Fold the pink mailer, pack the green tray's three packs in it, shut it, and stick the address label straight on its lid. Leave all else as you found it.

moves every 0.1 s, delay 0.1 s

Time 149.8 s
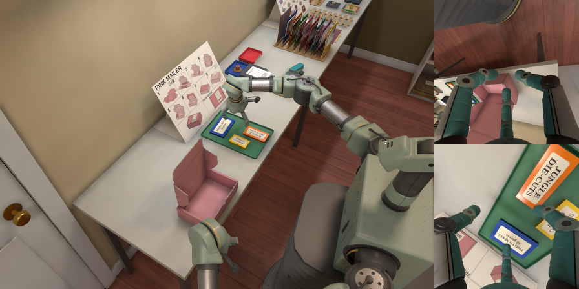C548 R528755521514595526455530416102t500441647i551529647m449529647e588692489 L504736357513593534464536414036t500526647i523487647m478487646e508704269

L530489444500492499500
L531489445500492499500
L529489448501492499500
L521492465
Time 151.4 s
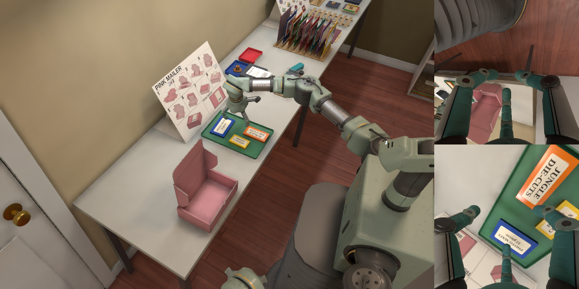C548 R528754521514595526455530416102t500441647i551529647m449529647e588692490 L521730325509593537479538410036t500526647i523487647m478487646e531697238

B508499502
L501499500 B520497505
B530495508
B533495508
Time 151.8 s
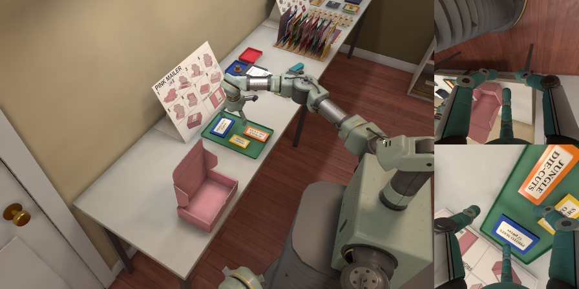C548 R523753522513595527455530416102t500441647i551529647m449529647e584692491 L518730326508593537480538410036t500526647i523487647m478487646e529697240

B526496507
R504497499 B513498503
hold
hold
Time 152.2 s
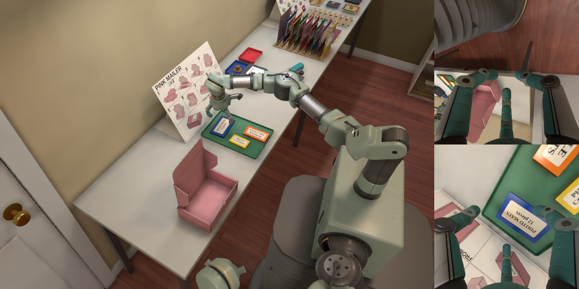C548 R510756527514595526457530415102t500441647i551529647m449529647e573692496 L508731331508593537482537409036t500526647i523487647m478487646e522697244

hold
hold
hold
hold
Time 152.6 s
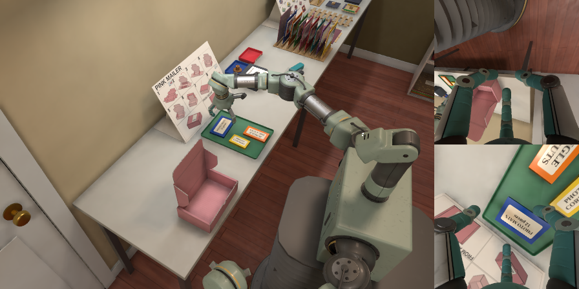C548 R513754526513595527457530415102t500441647i551529647m449529647e573692496 L510730330507593537481538409036t500526647i523487647m478487646e522697244

hold
hold
hold
hold
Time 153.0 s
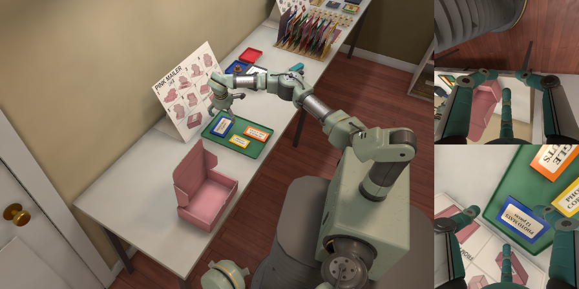C548 R512754526514595527457530415102t500441647i551529647m449529647e573692496 L510730330508593537481538409036t500526647i523487647m478487646e522697244

hold
R501511500
R502522501
R503528501499499500500
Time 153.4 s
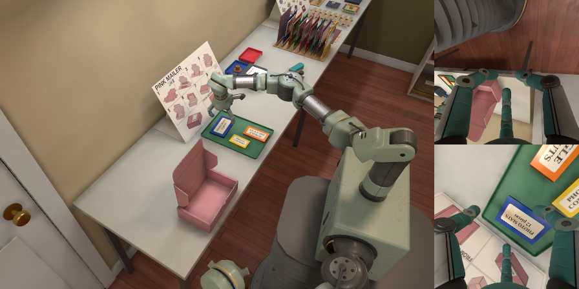C548 R512756526514595527457530415102t500441647i551529647m449529647e573692496 L509730330508593537481538409036t500526647i523487647m478487646e522697244

R502525501
R502521500
R501517499
R501510499
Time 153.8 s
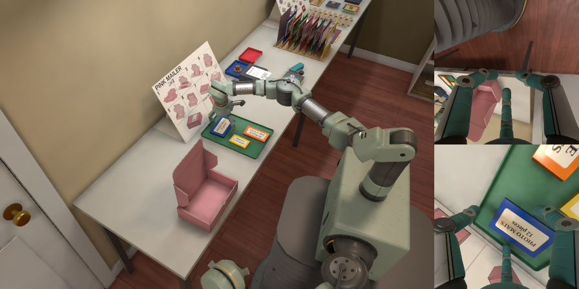C548 R512765527514596526457529414102t500441647i551529647m449529647e573698496 L510730330508593537481538409036t500526647i523487647m478487646e522697244

R501504499
hold
Ri500501500
hold
Rt500506500i496499500m504499500
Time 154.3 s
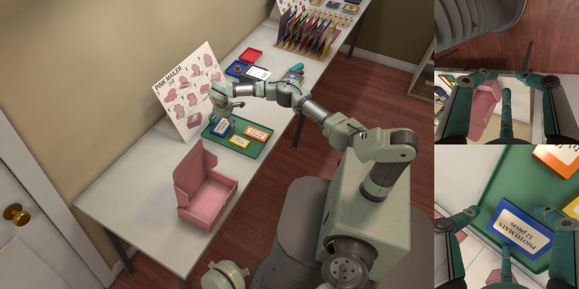C548 R512767526513596526457529414101t500441647i551528647m449528647e572700495 L510730330508593537481538409036t500526647i523487647m478487646e522697244

Rt500512500i489495500m510495500
R501502500t500508500m512494500
Rt500518497i474486496m526486496
R501501500t500529493i462479488m538479488
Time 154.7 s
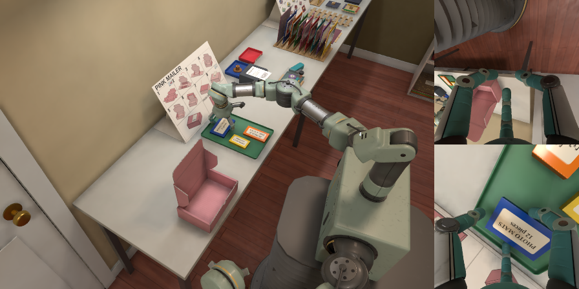C548 R512768526513596526457529414083t500451647i544524646m456524646e572700495 L510730330508593537481538409036t500526647i523487647m478487646e522697244

R501500500t500528492i460479485m539480485
R500498499t500489503i499504501m500504501
Rt500478505i499513501m500511501
Ri499515501m500513501
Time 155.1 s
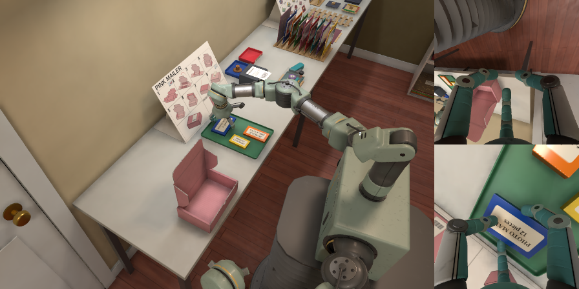C548 R512768526513596526457529414067t500467645i543515646m457515646e572700495 L510730330508593537481538409036t500526647i523487647m478487646e522697244

R501499499i497510500m502508501
Ri496507500m504507500
Rm506506500
Ri495503500
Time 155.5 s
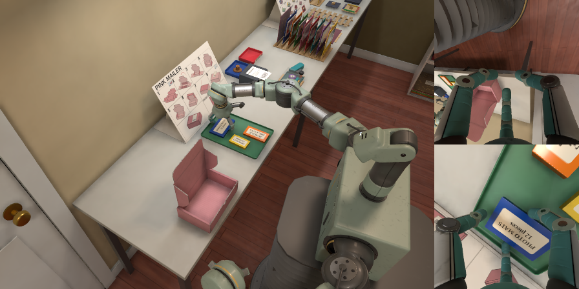C548 R512767526513596526457529414082t500454646i543526647m456524647e572700495 L510730330508593537481538409036t500526647i523487647m478487646e522697244

Rm507504500 L501499500
Ri494501500m507502500
Rm508502500
R501500499i493500500m508501500
R501496499i492499500m509500500
R501488499
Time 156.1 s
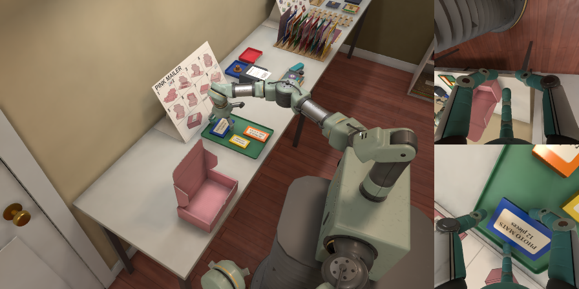C548 R511767526513596526457529414083t500454646i543526647m457526647e572700495 L510730330508593537481538409036t500526647i523487647m478487646e522697244

R502473500i491498500m509498500
R502461500i490497499m510497499
R501467499i489496499m510496499
R501483499
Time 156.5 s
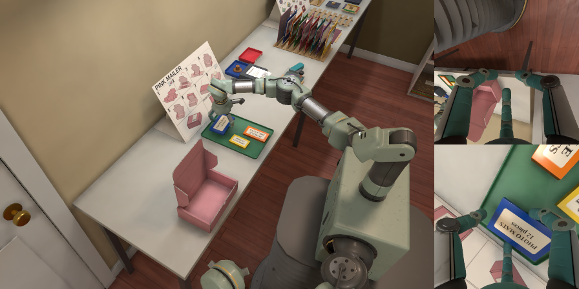C548 R511760526513596526457529414083t500454646i544526647m457527647e573695496 L510730330508593537481538409036t500526647i523487647m478487646e522697244

Ri488496499m511496499
Ri488496499m511496499
Ri488496499m512495499
Ri487496499
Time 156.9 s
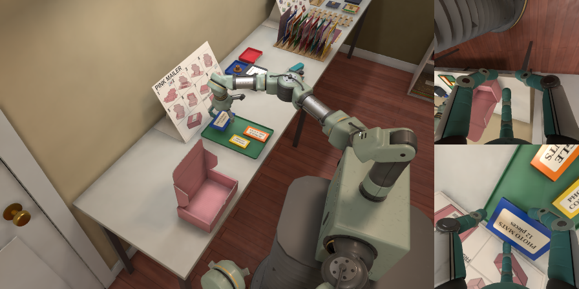C548 R511756526513596526457529414081t500454646i543524647m457525647e573693496 L510730330508593537481538409036t500526647i523487647m478487646e522697244

Ri487497498m513496498
Ri487497498m514496498
R503498495i487497498
R508495477500501501500i486497498m515497498
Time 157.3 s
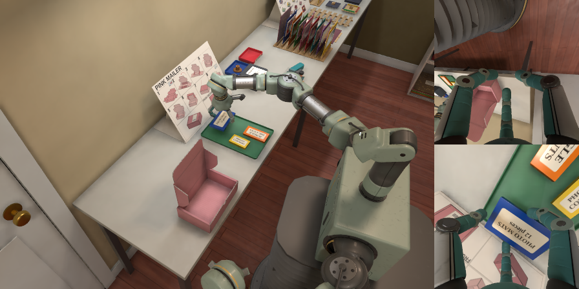C548 R511756526513596526457529414080t500454646i542523647m457523647e573693496 L510730330508593537481538409036t500526647i523487647m478487646e522697244

R514491457i486498498
R518488444500502500500
R519488441i485498498m516498498
R519489440
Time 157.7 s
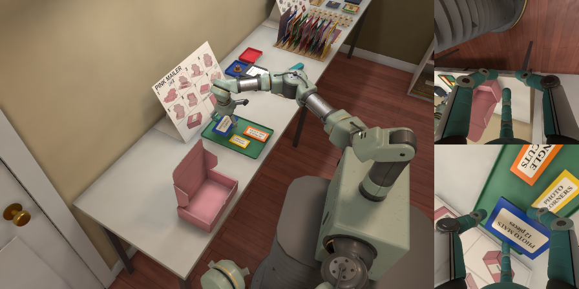C548 R515754514513596526456529415079t500454646i542523647m457523647e578691499 L510730330508593537481538409036t500526647i523487647m478487646e522697244

R519489441499501500500m517498498
R518489441499502500500i484498497
R518488441m518498497
R518489440
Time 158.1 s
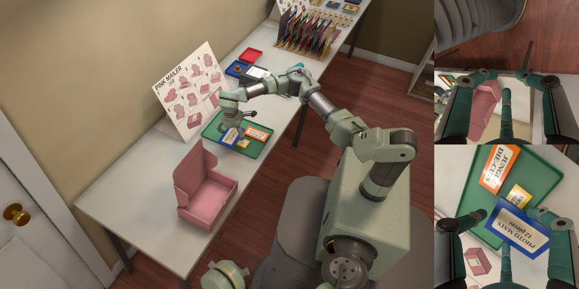C548 R521751495513596526455529415079t500454646i542523647m457523647e581689500 L510730330508593537481538409036t500526647i523487647m478487646e522697244

R519489440500501499500i483499497
R519489440500502499500m518498497
R518489441e479496489
R518489441499502500500i482498497m519498497e475494485
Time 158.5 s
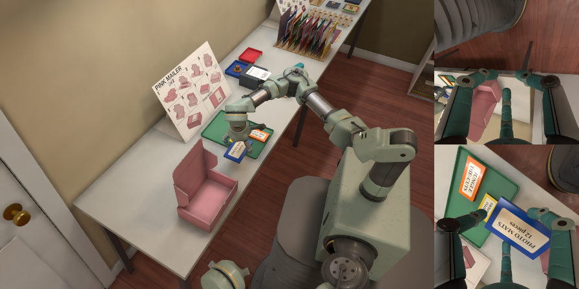C548 R528747470514595526454530417079t500454646i543524646m458523647e576688497 L510730330508593537481538409036t500526647i523487647m478487646e522697244

R517490446i481498497
R512492465i481498498
Ri480498498m519497497
R503499498m520497497
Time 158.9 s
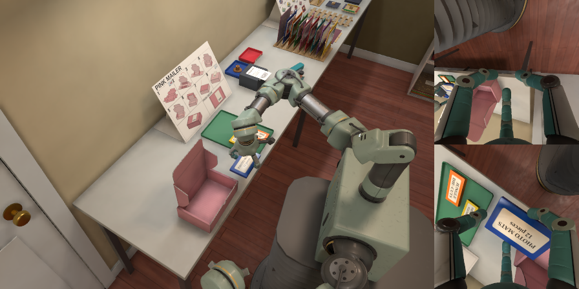C548 R534744451514596526452530417080t500454646i543524646m458524647e567686492 L510730330508593537481538409036t500526647i523487647m478487646e522698244

Ri479497497
R501499500
Ri479496497
Ri478496497m521497497
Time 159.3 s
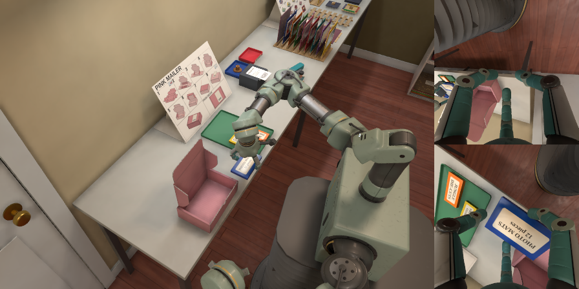C548 R534744451515596525452529417080t500454646i543525647m458524647e567687492 L510730330508593537481538409036t500526647i523487647m478487646e522698244

hold
Ri478496496
R500499501i478496496m522497496
R500500501i477495496
hold
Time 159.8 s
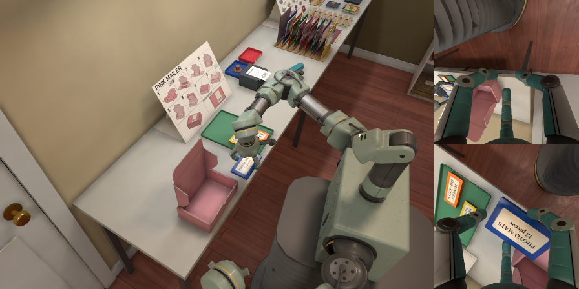C548 R534744450515596525452529417080t500454646i542524647m458524647e567687492 L510730330508593537481538409036t500526647i523487647m478487646e522698244

R501499501m523497496
Ri476495496
hold
Rm524496496
R497499493i476495495 Le500497500
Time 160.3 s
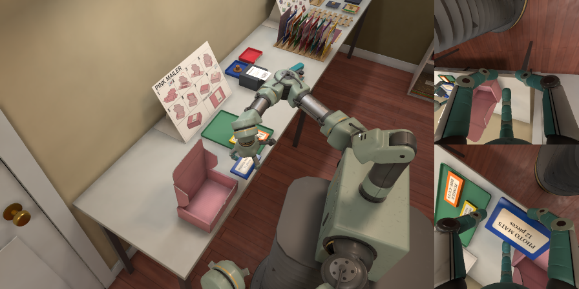C548 R534744451515596525452529417079t500454646i542524647m458524647e567687492 L510730330508593537481538409036t500526647i523487647m478487646e522698244

R487500476
R476501459i475495495
R469503450m525496495
R466502450
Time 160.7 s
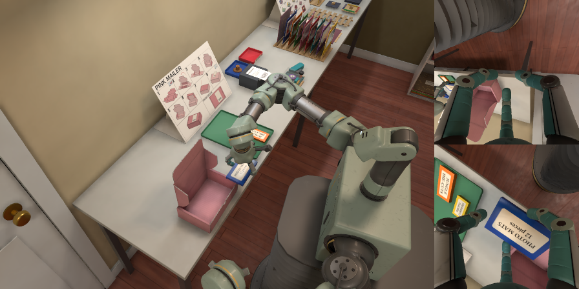C548 R528744441515596525452529417079t500454646i542524647m458524647e560687487 L510730330508593537481538409036t500526647i523487647m478487646e522697244

R464503455
R463505464m526496495
R461508476i474495495
R460510486
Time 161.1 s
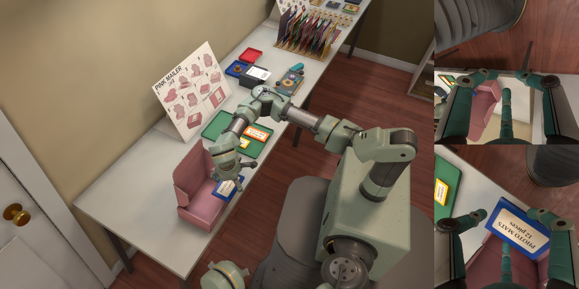C548 R514746426515595526452530417079t500454646i542524647m458524647e545688471 L509730330508593537481538409036t500526647i523487647m478487646e522697244

R461513492i474495494
R467518496m527496494
R478526498i473495494
R488532500
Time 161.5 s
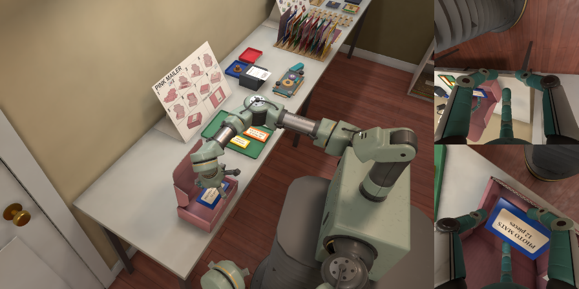C548 R501751422515595525452530417079t500454646i542523646m458524647e538690461 L509730330508593537481538409036t500526647i523487647m478487646e522697244

R496535501i473495494m528496494
R499531501
R500525501m528495494
R501517501
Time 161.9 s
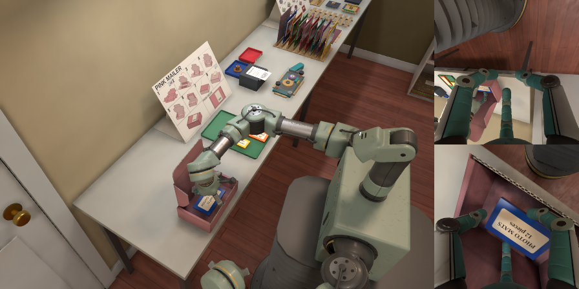C548 R498765423515596525452530417079t500454646i541523646m458524647e537699459 L510730330508593537481538409036t500526647i523487647m478487646e522697244

Rm529495494
R501502500i472495494
hold
Ri472495494m529495494
Rm530495494
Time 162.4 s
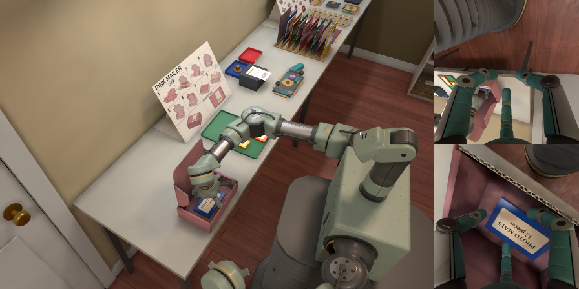C548 R498768422514596525452529417079t500454646i542523646m458523646e537702458 L510730330508593537481538409036t500526647i523487647m478487646e522697244

Rm530495493
R502500501i471495493
Rt500493501i477499496m524499496
Rt500489500i481502497m520502497
R502499501i483503498m518503498
Rt500495500i484503498m517504498
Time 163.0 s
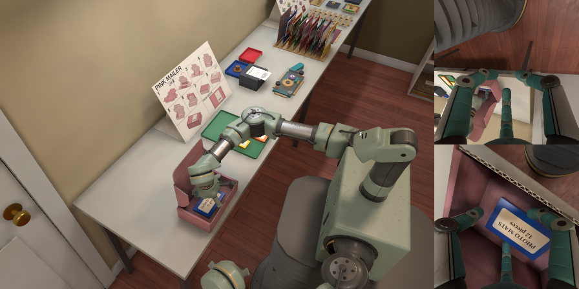C548 R498768422514596525452529417085t500446647i542524646m458524646e537702458 L510730330508593537481538409036t500526647i523487647m478487646e522697244

Ri485503498m515503498
Ri486502499m514503499
Ri487502499m512503499
Ri488502500m510502500
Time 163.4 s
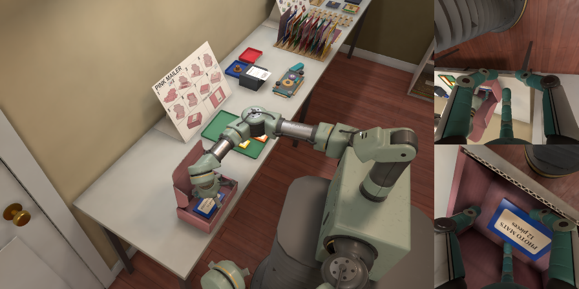C548 R498768423514596525452529417090t500443647i543528646m458528647e537702459 L510730330508593537481538409036t500526647i523487647m478487646e522697244

Ri490501500m509502500
Ri491501500m508502500
Ri492501500m507502500
Ri493501500m506502500
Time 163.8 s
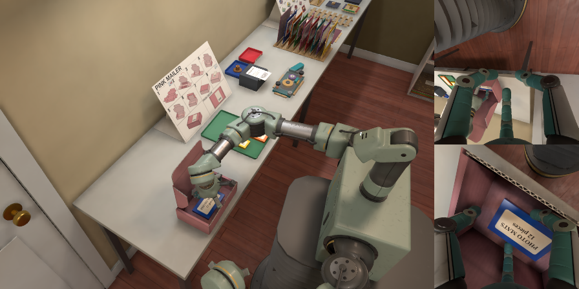C548 R498767422514596525452529417092t500442647i543530647m458530647e537702459 L510730330508593537481538409036t500526647i523487647m478487646e522697244

Ri494501500m504502500
Ri496500500m503502500
Ri497500500m502501500
Ri498500500m502501500
Ri499500500m501501500
Ri500500501m500501500
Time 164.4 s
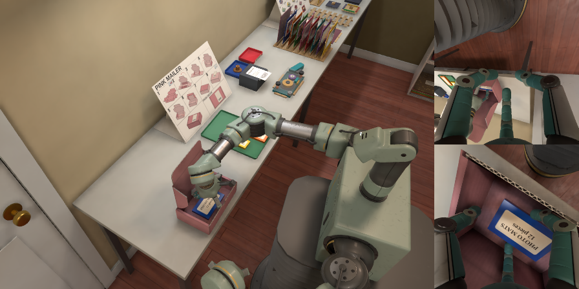C548 R498767422514596525452529417093t500442647i543530647m456531647e538702459 L510730330508593537481538409036t500526647i523487647m478487646e522697244

Ri502500501m499500500
Ri503500500m498500500
Ri504500500m497500500
R502501501i504500500m496500500
Ri505501500m495500500
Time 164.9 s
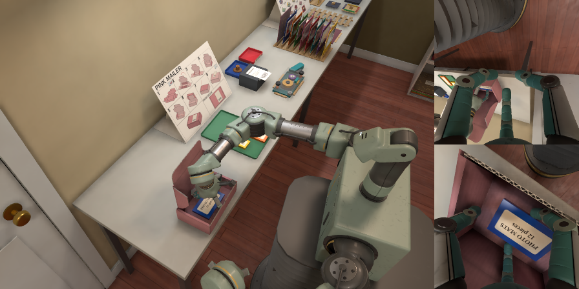C548 R498767422514596525452529417094t500442647i545528647m455530646e538702459 L510730330508593537481538409036t500526647i523487647m478487646e522697244

Ri505501500m494499500
Ri506502500
Ri506502500m495500500
hold
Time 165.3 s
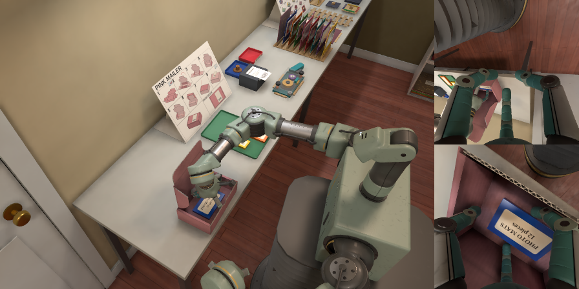C548 R498768423514596525452529417097t500443647i548528647m451528646e538702459 L510730330508593537481538409036t500526647i523487647m478487646e522697244

Ri505502500
R502500501i505503500
hold
R502500502m497502500
hold
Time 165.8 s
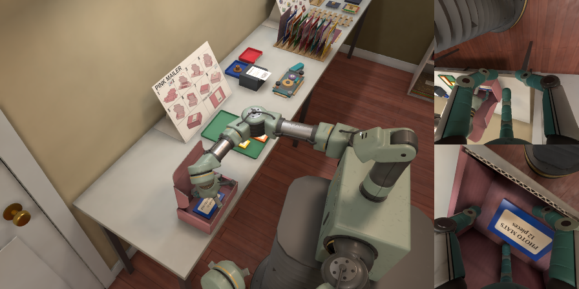C548 R498768423514596525452529417099t500443647i550528647m450528647e538702459 L510730330508593537481538409036t500526647i523487647m478487646e522697244

R502498502m498502500
R502492501
R502485501
R501476500i501500500
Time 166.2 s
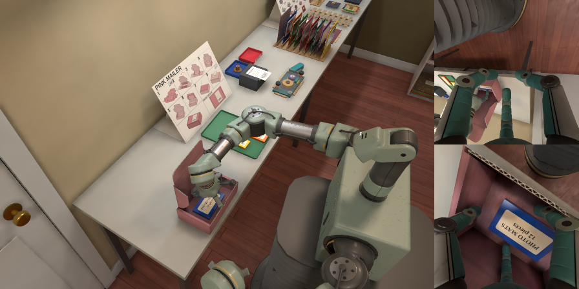C548 R498767423515596525452529417102t500443647i552530647m449529647e538701459 L510730330508593537481538409036t500526647i523487647m478487646e522697244

R502475500
R502482500i500499500m500499500
Ri499499500m501499500
R501498501i498499500m502499500
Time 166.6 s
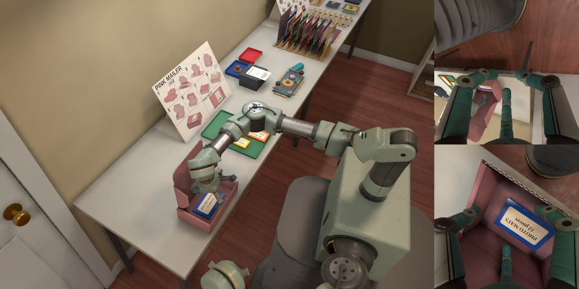C548 R498760423514596525452529417102t500443647i553530647m448530647e537696459 L510730330508593537481538409036t500526647i523487647m478487646e522697244

hold
Ri498499500
R504493500t500503500i495497500m504498500
R513479498i496498500
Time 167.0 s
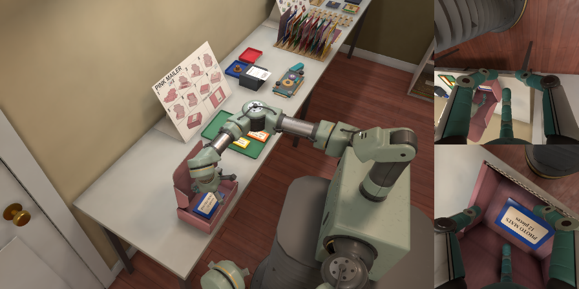C548 R498759423515596525452529417100t500443647i551529647m450529647e537696459 L509730330508593537481538409036t500526647i523487647m478487646e522697244

R524467498t500503500i496498500m504498500
R536465500t500502500i496498500m504497500
R544471507t500502500i496498500m504497500
R547479518t500502500
